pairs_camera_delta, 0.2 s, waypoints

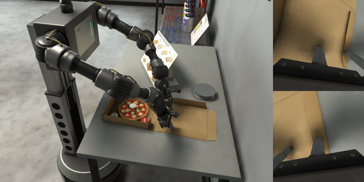R 210 220 1327, 46 70 55, -26 70 -67, 0. L 232 144 1430, 38 88 28, -25 39 -89, 0. Base. Camera 1022, 0 -78 -62

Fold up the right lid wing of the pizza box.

R: position x=+4 y=+5 z=+3 rotation rx=+0.1 ry=-0.2 rz=+0.0 | L: position x=+1 y=+5 z=+5 rotation rx=+0.2 ry=-0.2 rz=+0.3 grip=+5 | base forward=+0 left=+0 turn_left=+0.0
